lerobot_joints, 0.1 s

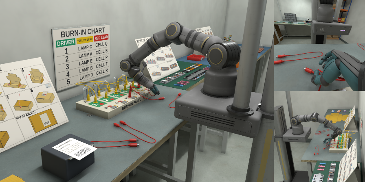R joints 20 70 25 66 -31 99 -125, 410 -104 41, -29 -56 -78, -86 51 -5, 12, tips 14 22 91, 14 56 92, 5 37 62. Torso joints 585. Base. Camera -213 1069 499, 51 -80 -32, -84 -54 2
{"j1.pos": 20.0, "j2.pos": 70.4, "j3.pos": 24.9, "j4.pos": 66.4, "j5.pos": -31.5, "j6.pos": 98.9, "j7.pos": -124.7, "grip.pos": 14, "thumb_x.pos": 14.4, "thumb_y.pos": 22.3, "thumb_z.pos": 90.6, "index_x.pos": 14.3, "index_y.pos": 56.4, "index_z.pos": 91.8, "middle_x.pos": 5.3, "middle_y.pos": 36.5, "middle_z.pos": 62.4, "t1.pos": 584.5, "forward.pos": 0.0, "left.pos": 0.0, "turn_left.pos": 0.0}

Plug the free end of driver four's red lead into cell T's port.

{"j1.pos": 20.1, "j2.pos": 70.4, "j3.pos": 24.8, "j4.pos": 66.5, "j5.pos": -31.6, "j6.pos": 98.6, "j7.pos": -124.7, "grip.pos": 14, "thumb_x.pos": 14.5, "thumb_y.pos": 22.4, "thumb_z.pos": 90.6, "index_x.pos": 14.6, "index_y.pos": 57.0, "index_z.pos": 91.9, "middle_x.pos": 5.3, "middle_y.pos": 36.7, "middle_z.pos": 61.6, "t1.pos": 584.5, "forward.pos": 0.2, "left.pos": 0.0, "turn_left.pos": 0.0}
